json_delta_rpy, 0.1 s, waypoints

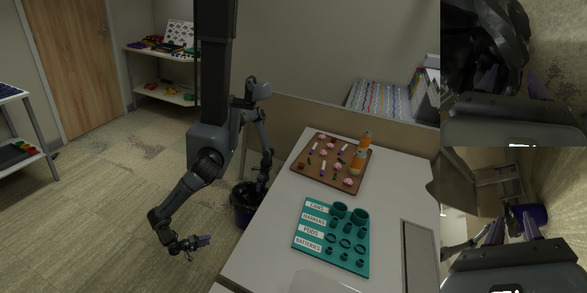R 32 -144 231, 78 62 -10, -8 -6 -100, 41. L 254 387 252, -2 -34 -94, 42 85 -32, 60. Base. Camera 349 -1094 1581, -23 80 -56, 95 30 4

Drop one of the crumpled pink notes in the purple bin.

{"right": {"position": {"x": -0.1, "y": -0.1, "z": 0.1}, "rotation": {"roll": -0.1, "pitch": -0.2, "yaw": 0.4}}, "left": {"position": {"x": 1.7, "y": 5.9, "z": 23.9}, "rotation": {"roll": -0.4, "pitch": 0.2, "yaw": 0.2}}, "base": {"forward": -0.7, "left": -0.6, "turn_left": 0.0}}
